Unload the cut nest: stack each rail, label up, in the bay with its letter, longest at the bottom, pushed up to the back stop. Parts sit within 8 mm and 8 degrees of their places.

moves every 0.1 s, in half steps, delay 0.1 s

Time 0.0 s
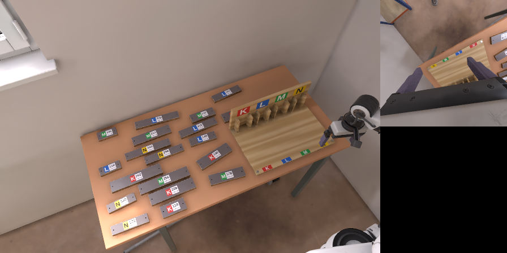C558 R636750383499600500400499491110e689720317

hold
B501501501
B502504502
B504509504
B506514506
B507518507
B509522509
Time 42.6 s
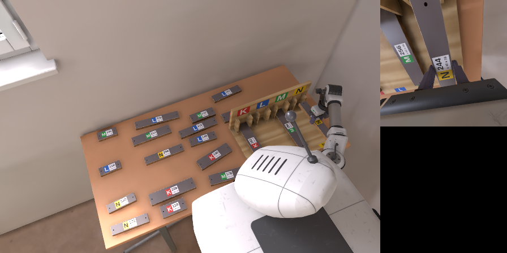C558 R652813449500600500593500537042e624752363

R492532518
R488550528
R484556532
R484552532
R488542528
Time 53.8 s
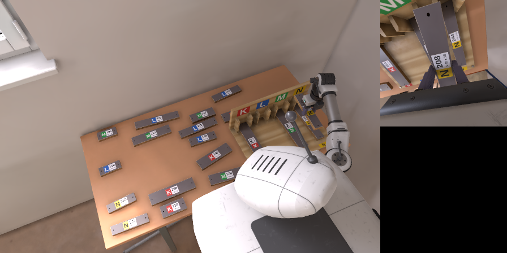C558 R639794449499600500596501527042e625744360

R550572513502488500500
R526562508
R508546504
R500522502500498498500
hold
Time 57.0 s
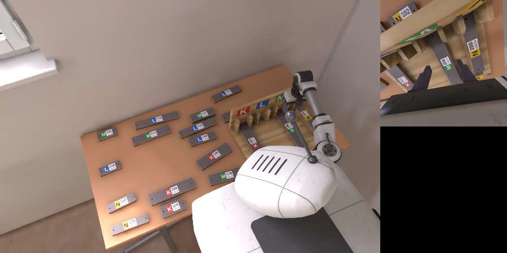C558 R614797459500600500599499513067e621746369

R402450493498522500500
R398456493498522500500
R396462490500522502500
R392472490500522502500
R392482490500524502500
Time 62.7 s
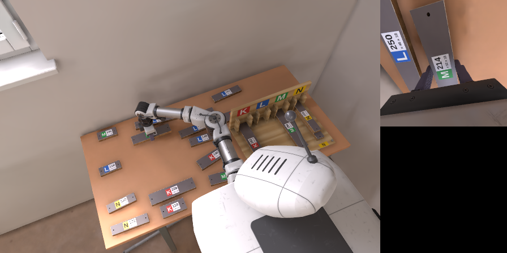C558 R437828446500600500537500407052e521755413

R564444499500486500500
R586454497500480498500e590476509
R598456497498476498500e598484505
R602456497498476500500e600478499
R602456497500476500500
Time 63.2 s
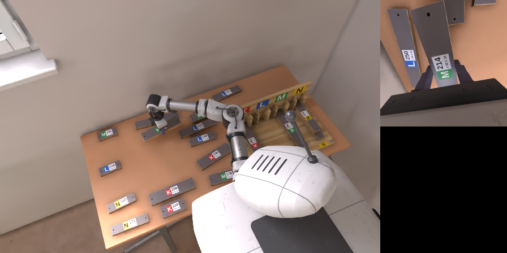C558 R455814445500600500551500414052e541748416

R602456495500476498500
R602456497500476498500
R602456497498476500500
R602456497498476500500
R602454497500476498500
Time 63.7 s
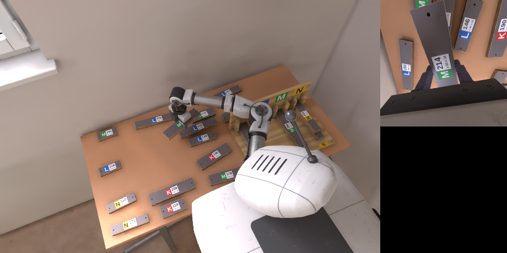C558 R482802444499600500569501427052e567740411

R600456497500476498500
R600456497498476500500
R600456497498476500500
R602458497500476498500e571490451
R602462497500474498500e569498449
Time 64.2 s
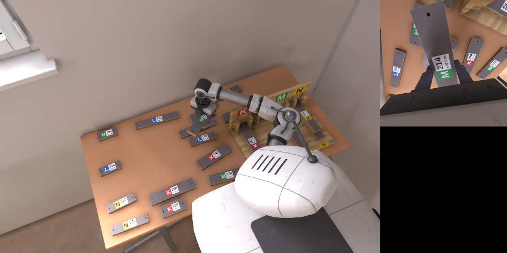C558 R510790444499600500583501445052e590735400

R604470498500474500500
R606480498500474500500
R610488498500474498500
R608494498500474498500
R608498498498474500500
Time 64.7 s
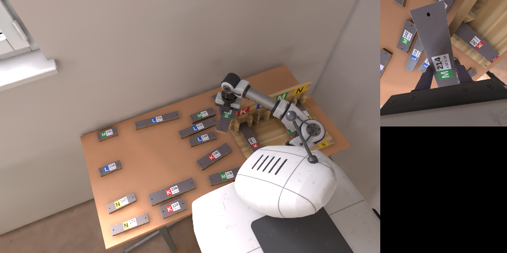C558 R539782443500600500594500467052e608735385

R610500498498474500500
R610500500500474500500
R610500500500474500500e535498441
R608500498500474500500e529482440
R608498498500474498500
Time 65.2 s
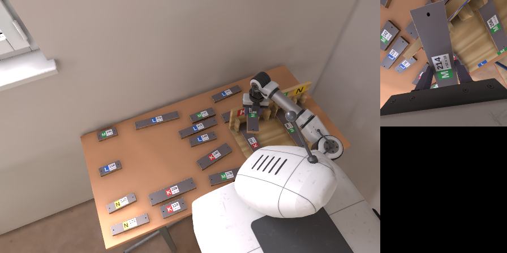C558 R569783442499600500600501491052e620738369

R608498498500474498500
R610504498500474500500
R608510500502474500500
R606522500502474500500
R600538497500476500500
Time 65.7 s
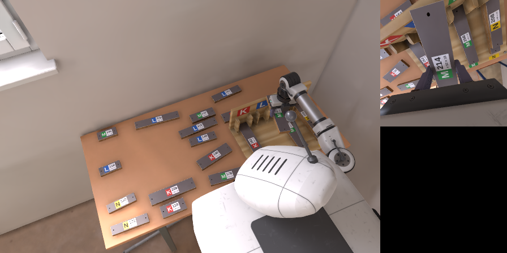C558 R599784442500600500599500516052e626739356

R592556499500478498500
R580568499500480498500
R560578499500486500500
R540580501502490500500
R522566500
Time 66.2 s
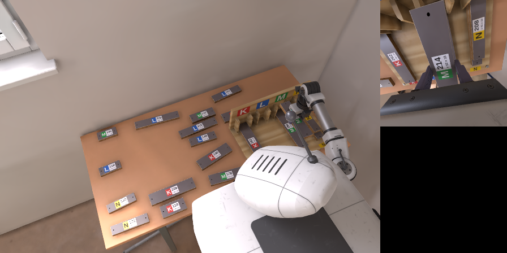C558 R622800441499600500594501534052e628747351

R508546500
R500522500
hold
R500498500
hold
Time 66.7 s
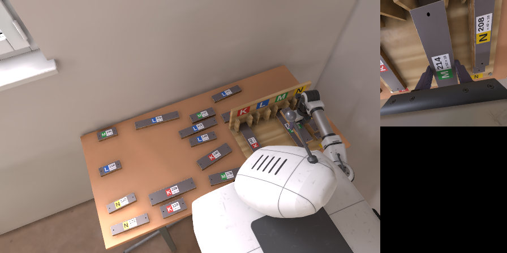C558 R625811441500600500593500537052e628753350

R500500502
R496512510498500500500
R492526520496500498500
R488540532
R485546538
R485544536
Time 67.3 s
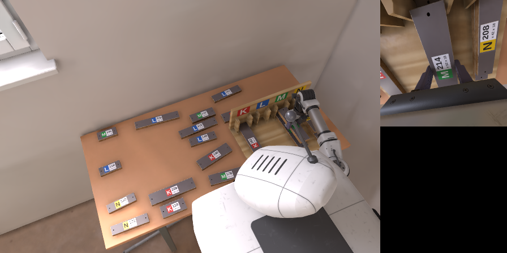C558 R623817446501600498593500537052e627755355

R488534530
R492520520
R496512512500498500515
R498504506
hold
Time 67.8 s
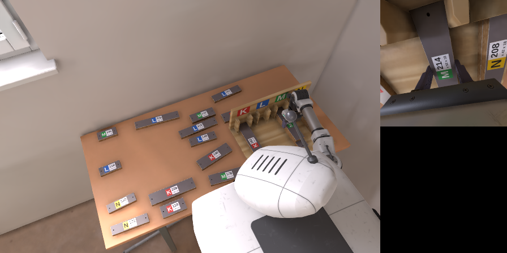C558 R621824452501600498593500537053e624759363

hold
hold
hold
R500482500502500502500
R498462500504502502500
R484442502502504500500
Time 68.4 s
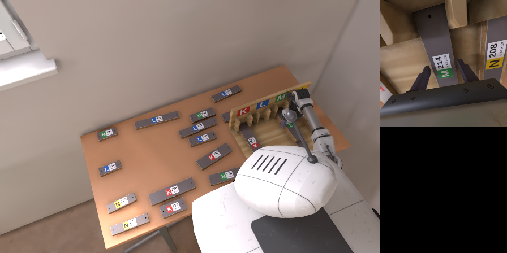C558 R620822452500600499593500537067e624758362

R468428504500508500500
R444426505500516500500
R426430505500520500494e494472516
R416432507500522500500
R416432509500522500500
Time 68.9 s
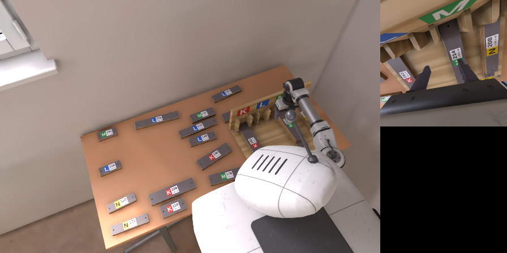C558 R607803454500600500597500525064e623750364

R416432509500522500500
R414434509498524502500
R408444509498526502500
R402458511500526500500
R398472511500528500500
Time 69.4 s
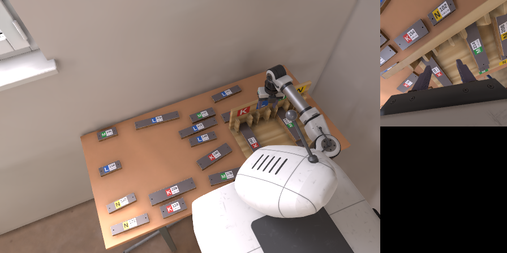C558 R583786456500600500600500502061e618740372

R394484510500530500500
R392496510500530500500
R392500510500528502500
R394500510500528502500
R394500512500530500500e447498551
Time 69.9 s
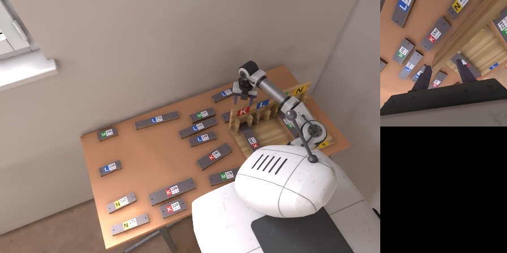C558 R554783459500600500597500475061e608736385

R392506512500530500500
R392512510500530500500
R394520510500530500500
R396526510502528502500
R398532511502528502500
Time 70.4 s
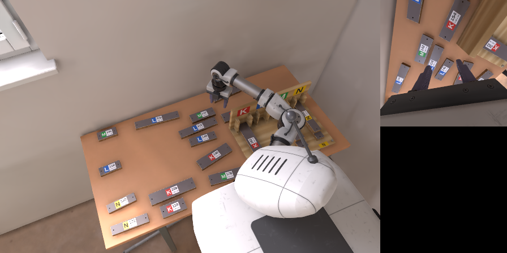C558 R524786462500600499586500449061e591735399

R400536511500528500500
R398538513500528500500
R398538513500528502500
R398538511500528502500
R400536511502528500500
